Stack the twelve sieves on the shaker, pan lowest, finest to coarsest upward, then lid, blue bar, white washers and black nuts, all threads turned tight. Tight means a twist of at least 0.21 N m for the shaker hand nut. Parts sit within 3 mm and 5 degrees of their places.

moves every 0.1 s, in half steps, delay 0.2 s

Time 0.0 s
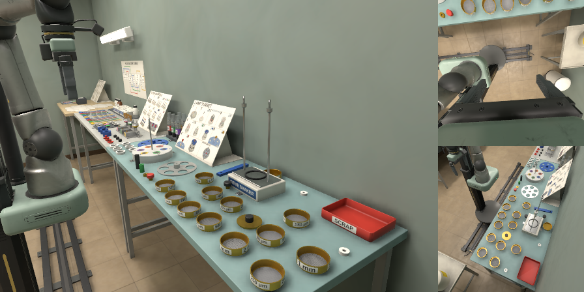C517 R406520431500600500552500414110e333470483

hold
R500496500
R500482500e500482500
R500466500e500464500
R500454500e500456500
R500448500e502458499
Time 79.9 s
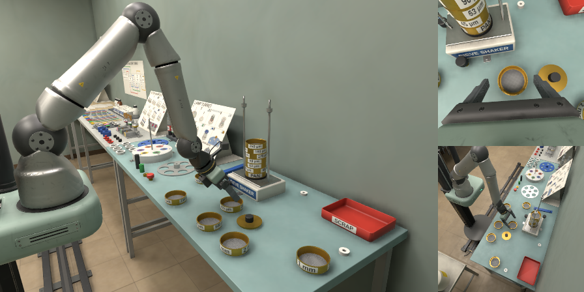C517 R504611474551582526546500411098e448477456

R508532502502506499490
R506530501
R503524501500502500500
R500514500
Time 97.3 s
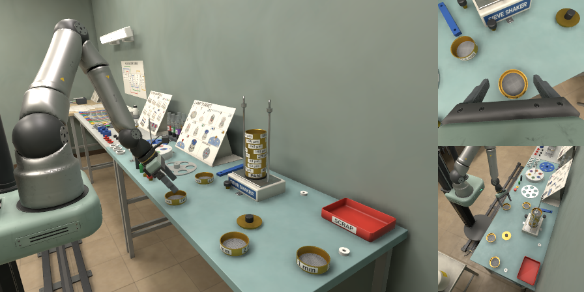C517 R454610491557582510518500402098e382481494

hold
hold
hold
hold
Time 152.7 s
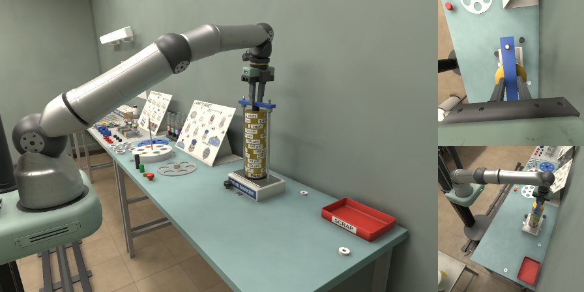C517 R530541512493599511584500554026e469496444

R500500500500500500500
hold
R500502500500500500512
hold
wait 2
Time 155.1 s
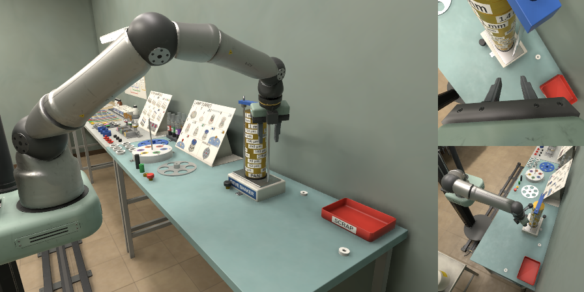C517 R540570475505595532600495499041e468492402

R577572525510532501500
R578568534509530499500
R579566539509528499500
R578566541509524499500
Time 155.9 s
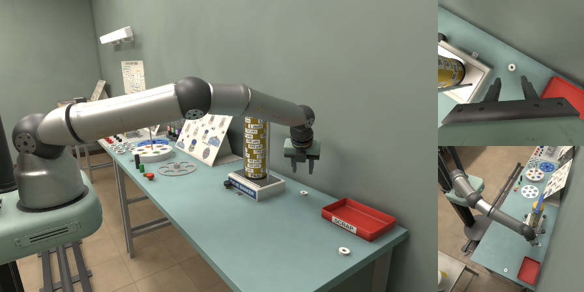C517 R572601488519589540590500457047e483527424

R500550529
R498544516
R498526504
hold
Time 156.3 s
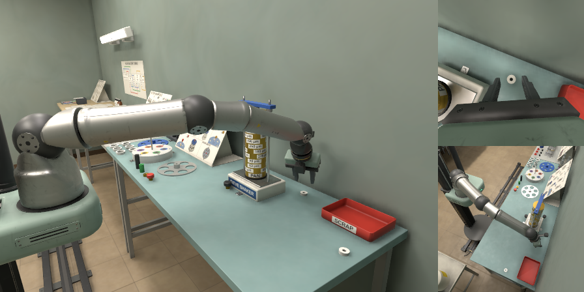C517 R574612495523588541587500450047e483535430

R500500500
hold
hold
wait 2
R503512505500502500500
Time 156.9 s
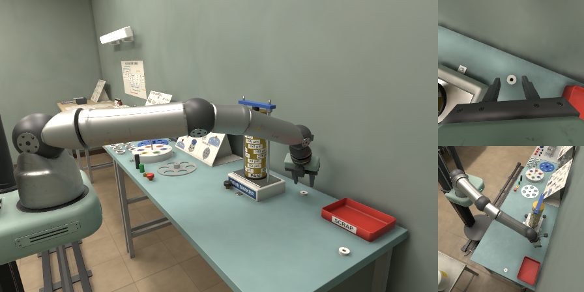C517 R574613495523588541587500450047e483535430

R506526508
R504534509
R503532505500500500487
R502528503
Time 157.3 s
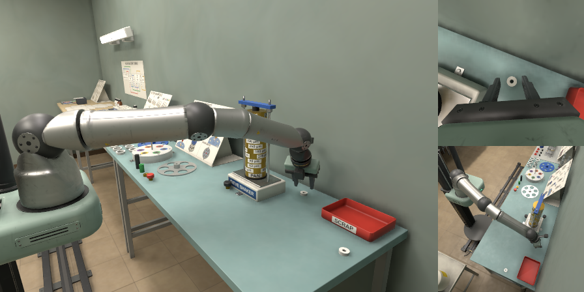C517 R574619496523588541586500450047e483540433

R502524503
R501514502
hold
hold
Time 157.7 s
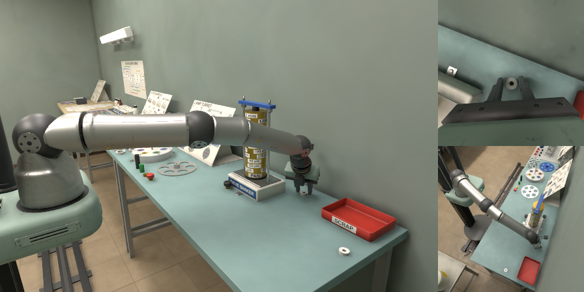C517 R575623497523588541586500450034e483545435

R500500500499500498466
hold
R500500500500500500500
hold
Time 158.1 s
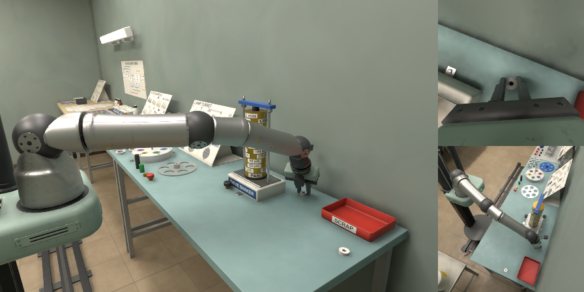C517 R575623497524588540586499450024e483544435

hold
R500500500
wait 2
R500478500
R500452500
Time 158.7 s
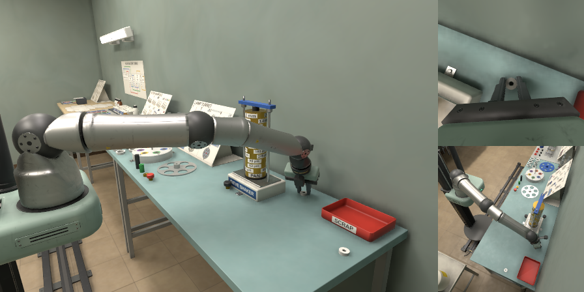C517 R575623497524588541586500450024e483544435

R502422496e501452480
R502406492
R503398479
R502402463500502500500
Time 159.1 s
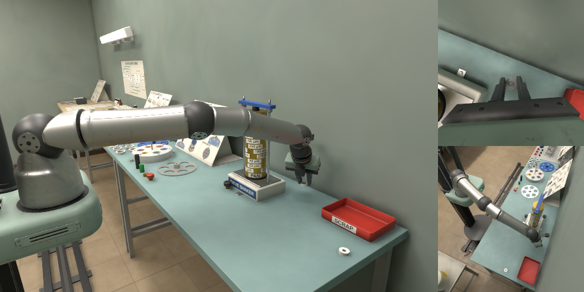C517 R575608496524588540586500450024e483534431

R492422441501508502500
R473442424501512502500
R450448430500510500500
R432442442500508500500
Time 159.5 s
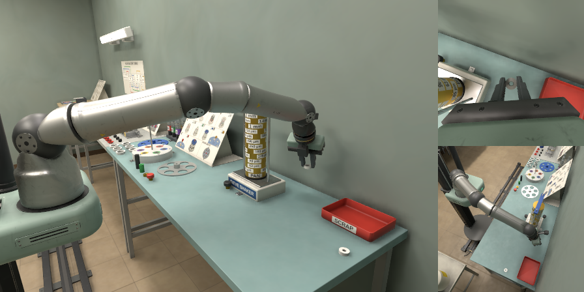C517 R571589482527588539583500444024e480516419

R421440454498506501500
R417442459499506503500
R416440465501508502500e436410454
R417438469501508502500
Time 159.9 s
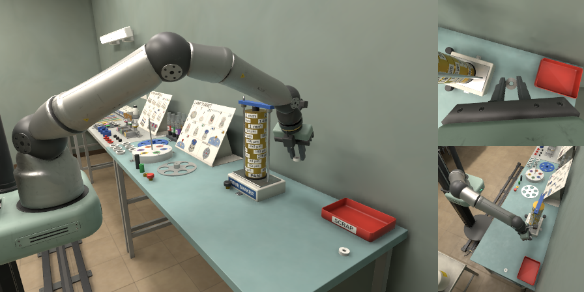C517 R554576472529588537579500439024e469493405

R419436487499508503500
R420432510498508501500
R428432536
R437434557
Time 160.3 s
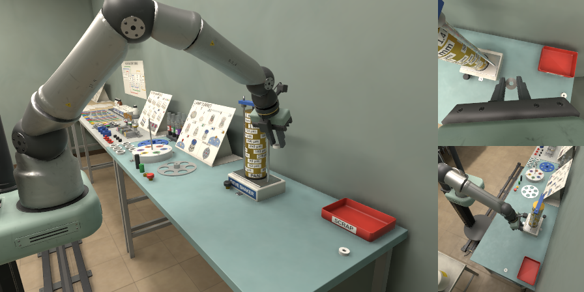C517 R539563469531588535576499435024e453474401

R449442575501500502500
R457446587
R463448592e484482544
R465450591
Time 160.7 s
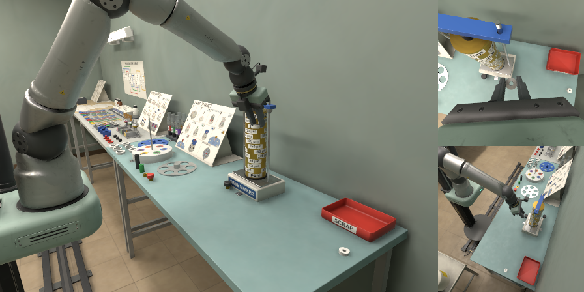C517 R527550484531588535575500434024e444465410

R464450589
R464450589
R464450589
R466452586
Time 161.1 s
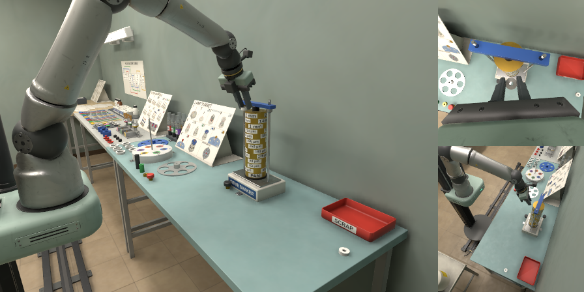C517 R518539504531588535575500434024e441462420

R475460570
R485472553
R499486534
R512498521
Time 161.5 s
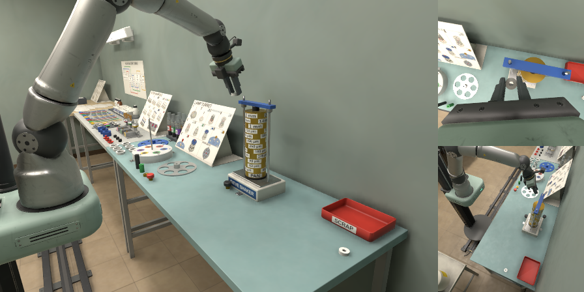C517 R513530520531588535575500434024e439462429

R517502515
R519504514
R518504512
R518504509
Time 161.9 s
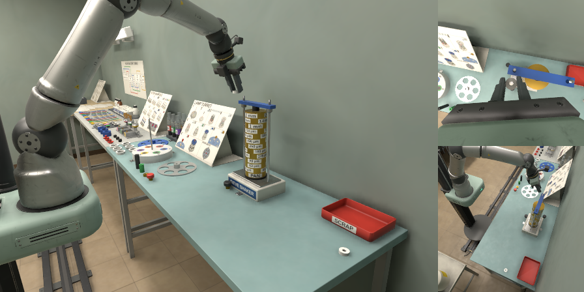C517 R516530524531588535575500434024e443465432

R519502511
R519504511e522518507
R519504511
R518504509
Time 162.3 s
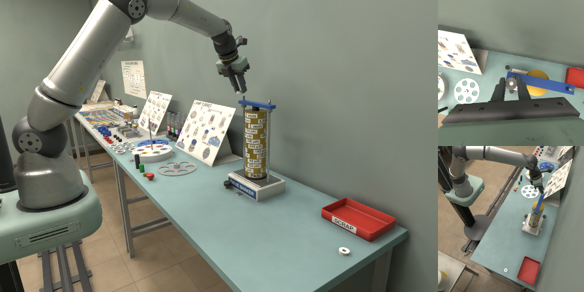C517 R520531526531588535575500434024e447468434

R510502508
hold
hold
hold
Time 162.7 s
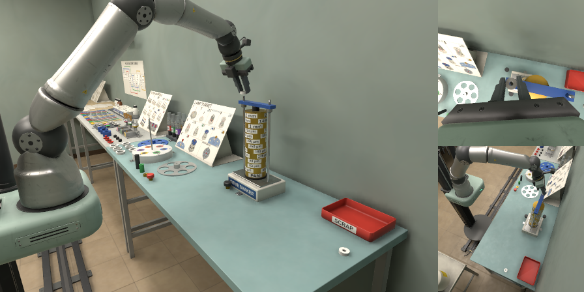C517 R522531528531588535575500434024e449470436

hold
R500504500
R500508500
R500510500
R500508500
R500508500
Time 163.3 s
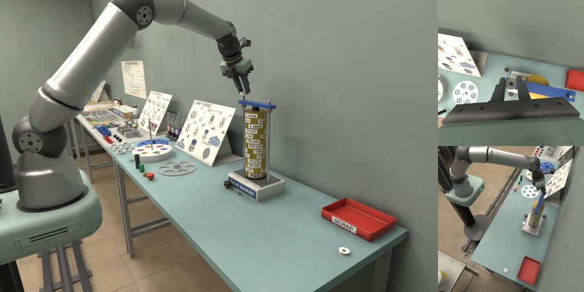C517 R522532528531588535575500434024e449470436

R500508500
R500512500
R500516500
R500516500
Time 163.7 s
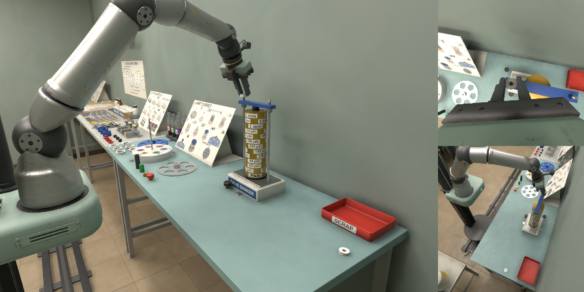C517 R522535528531588535575500434024e449470436

R500512500
R501508502
R500504500
hold
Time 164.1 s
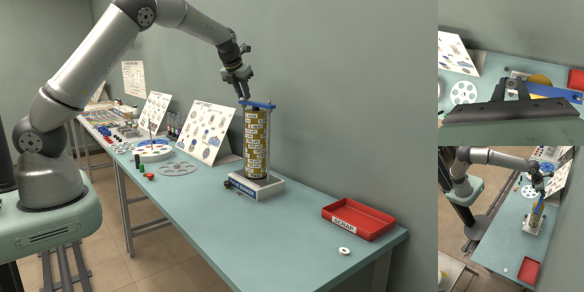C517 R522537528531588535575500434023e450471436

hold
R500502500500500500515
hold
hold
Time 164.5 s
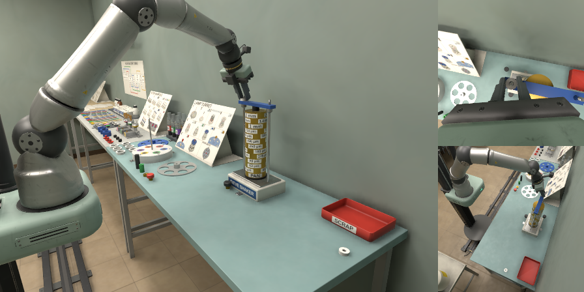C517 R522538528531588535575500434023e450471436

hold
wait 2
R493480497
R483462490
R467470469500504500500
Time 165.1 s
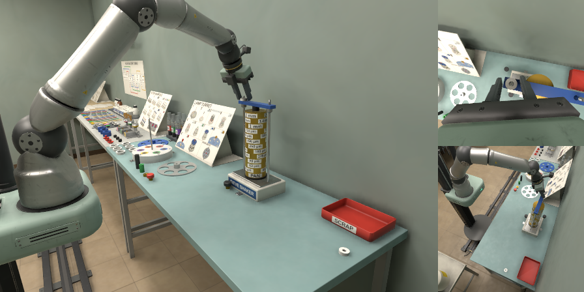C517 R522538528531588535575500434038e449470436

R458492449499512503500
R475512430498522504500
R499530419498530504500
R517542414499532506500
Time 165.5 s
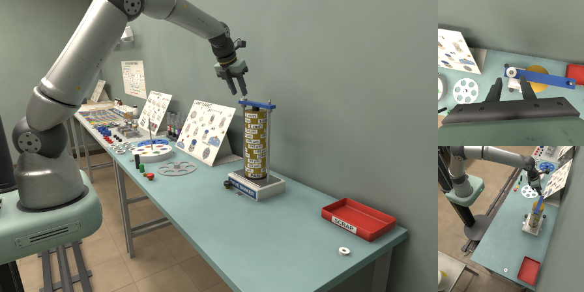C517 R515533519532589533571500430038e440462430

R525548408499532506500e493494476
R530548408498532504500
R529548411498534504503
R529546413498536504500
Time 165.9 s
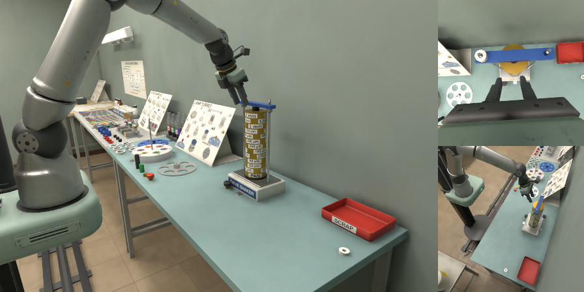C517 R520544497537590523549502413038e437460425

R529546413497536507500
R530546412497536507500
R530548412498536504500
R529548413498534504500
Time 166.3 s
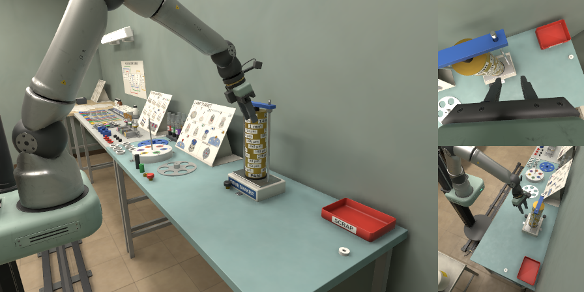C517 R526552481538592512527502404041e438461424

R530546415498536504500e525516491
R535546416498536504500
R538548419499534506500
R541552422498524504500
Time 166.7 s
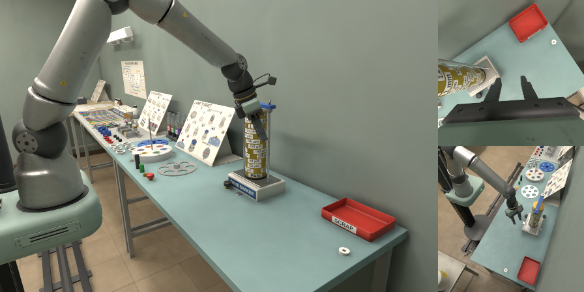C517 R533563462536593501500501400041e443464423

R548554424498512501503
R552556427
R557558431500502500500
R561558433
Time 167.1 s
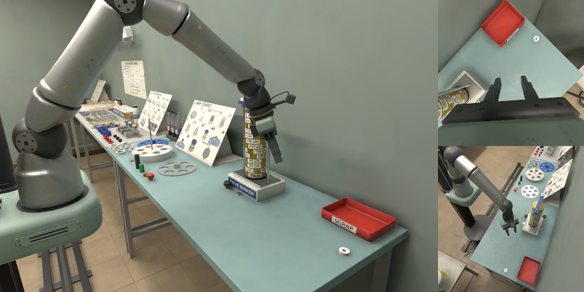C517 R543574445534594495485500401044e453472419

R563558436
R563558436e549564462
R563560436e548570460
R561562437e544574465
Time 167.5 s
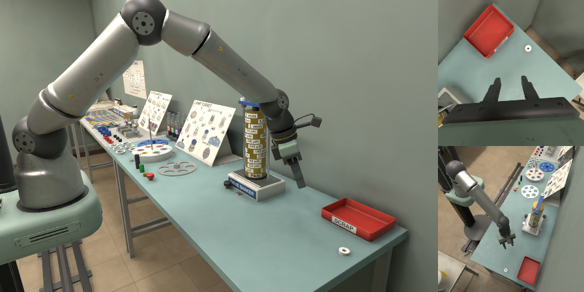C517 R558589428533594495484500401044e464485412

R558562439e540578471
R554566444e538582474
R549568451e534582479
R532560469e525566488
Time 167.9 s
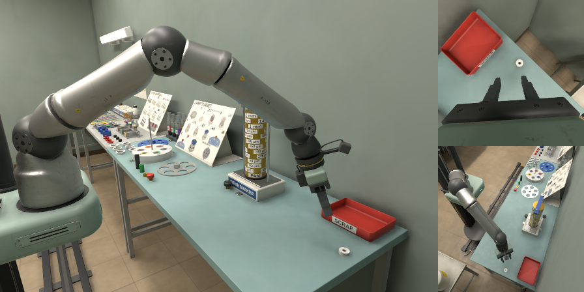C517 R571603415533594495484500401044e474503405

R516546484
R507524496
hold
hold
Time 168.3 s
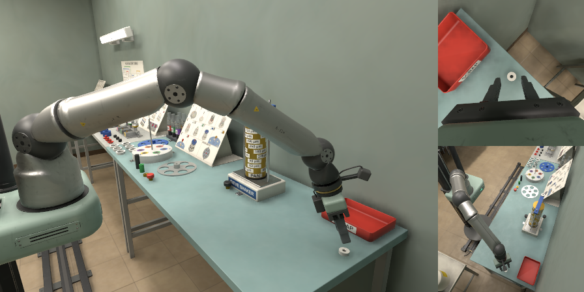C517 R575613410533594495484500401044e478513403

hold
hold
R504512499
R512526499
R512534499
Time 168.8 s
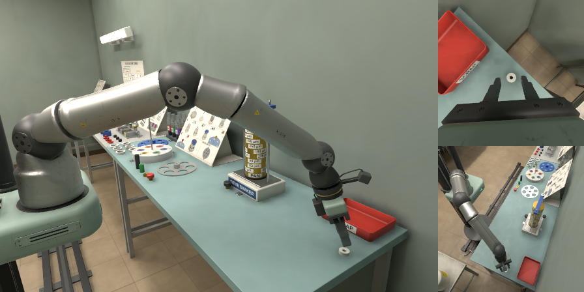C517 R576613410534594495484500401044e478514403

R509532499500500500490
R504528499
R503526501
hold
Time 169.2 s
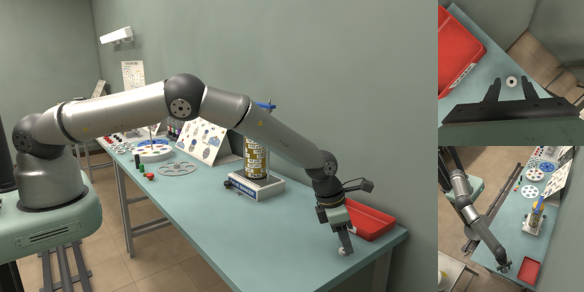C517 R578620410533594495484500401034e480521404

R500504500
R500500500500500500466
hold
hold
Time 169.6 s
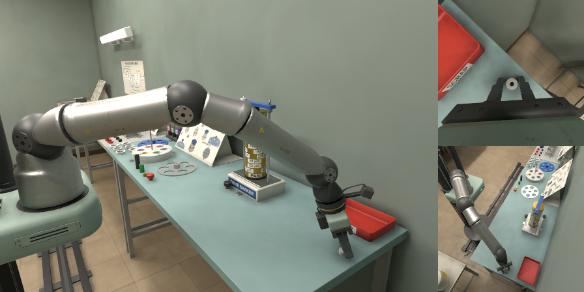C517 R578623410534594495484500401025e480522404

hold
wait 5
R497480499
R494454499
R482428502
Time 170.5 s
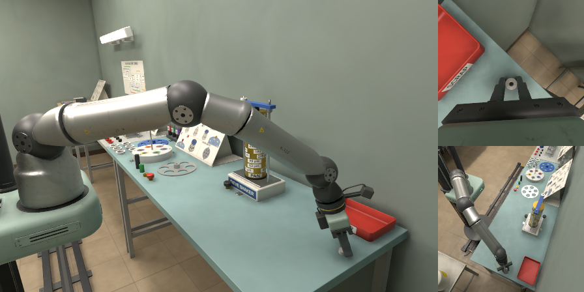C517 R578622410534594495484500401025e480521404

R465420509
R440430521500498500500
R422446535500496500500
R427450553500494500500e457414515
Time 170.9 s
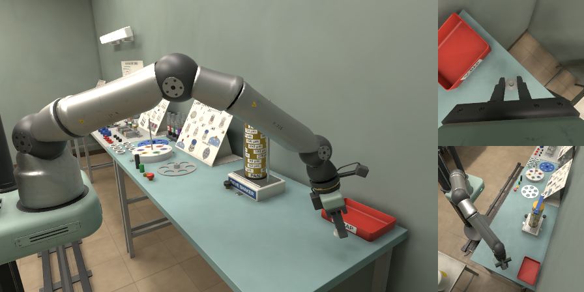C517 R570606412534594495485500401025e474503404

R439446567499492503500
R446444574499490503500
R451442578500490500500
R454442579500492500500
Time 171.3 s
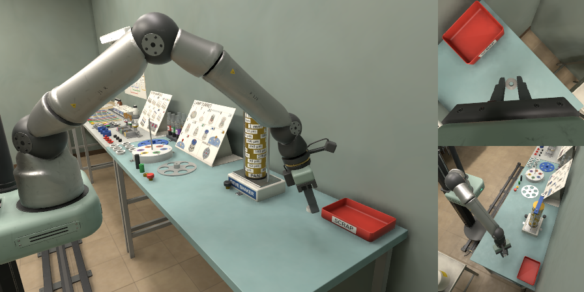C517 R556594426534594497491500400025e465486409

R455442581501492502500
R457442579501490502500
R457440577500490500500
R459438578500490500500e461464521
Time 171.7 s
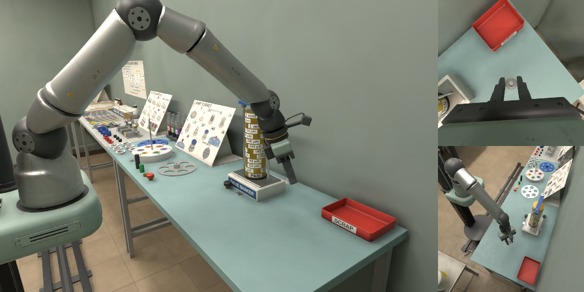C517 R546581443534594499497500400025e456475416

R463434578500490500500e463470517
R468430574501490502500
R472428574501490502500
R477424571500490500500
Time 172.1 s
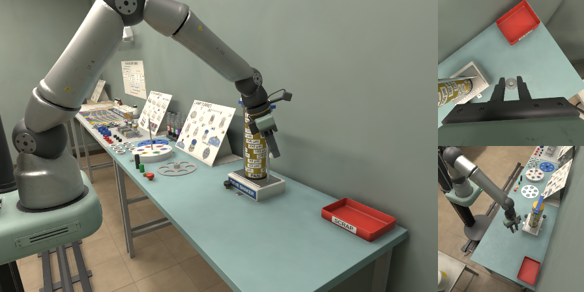C517 R537567460534594502505500400025e448467421

R484420569500490500500
R489416565500490500500
R492416563500490500500
R492418563500490500500
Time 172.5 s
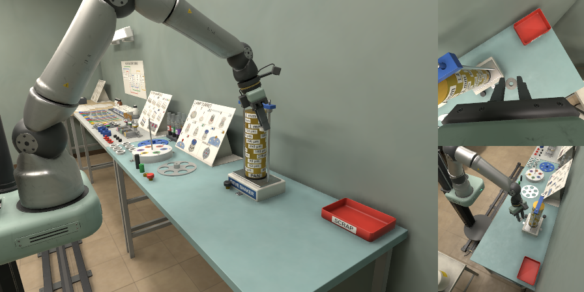C517 R533547477534594505513500401025e442463425

R494422559500492500500
R498438547500494500500
R503458534500494500500
R510480522e516510506
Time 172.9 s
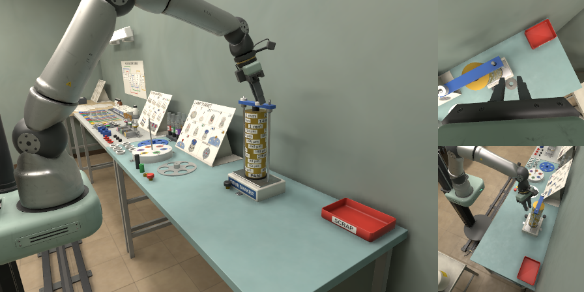C517 R532531488534594506519500402025e441463430

R514494517
R519502514
R518504512
R519506511
